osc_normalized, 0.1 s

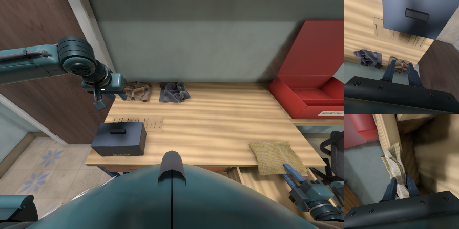R 260 -453 780, 95 1 -32, -32 2 -95, 27. L 464 204 987, 43 1 -90, -1 100 0, 32. Base. Head 0 49. Camera 107 0 1293, 66 0 -75, 0 -100 0

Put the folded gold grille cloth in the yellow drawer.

[-0.012, 0.006, 0.003, 0.000, 0.000, 0.000, 0.73, 0.000, 0.000, 0.000, 0.000, 0.000, 0.000, 0.42, 0.000, 0.000, 0.000, 0.000, 0.000]
